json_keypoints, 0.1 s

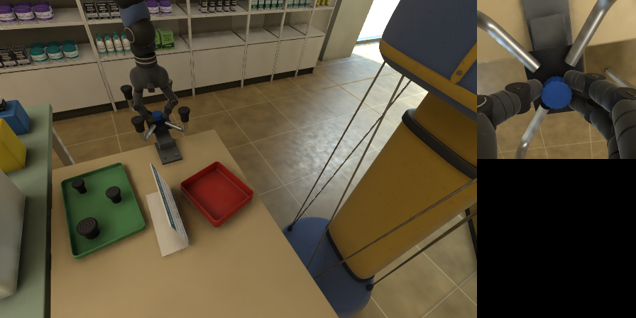R 741 -389 951, 0 0 -100, 100 -3 0, 27, tips 0 -28 176, 15 18 177, -15 25 178. Base. Camera 702 333 1457, -25 -65 -72, -96 28 8
{"arm": {"points": [741.7, -389.2, 1071.2, 717.8, -388.4, 951.3, 764.7, -389.7, 951.1], "thumb": [0.0, -28.0, 175.7], "index": [15.2, 17.5, 176.7], "middle": [-15.2, 25.3, 177.8]}, "base": [0.0, 0.0, 0.000]}

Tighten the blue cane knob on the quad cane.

{"arm": {"points": [741.4, -393.1, 1071.4, 715.0, -392.3, 951.5, 766.6, -394.3, 951.3], "thumb": [0.0, -31.0, 175.7], "index": [15.2, 20.5, 176.7], "middle": [-15.2, 28.3, 177.8]}}
